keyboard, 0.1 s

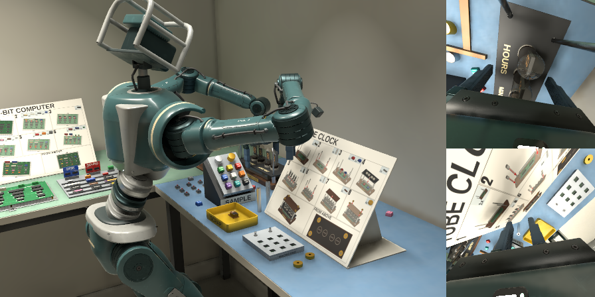R 174 505 1617, 0 100 0, -27 0 -96, 32. L 109 653 2014, -1 100 0, 88 0 47, 110. Base. Camera 1512, -2 28 96, 100 5 0

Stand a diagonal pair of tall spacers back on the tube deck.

R> a4 r2 w6 e4 L> r10
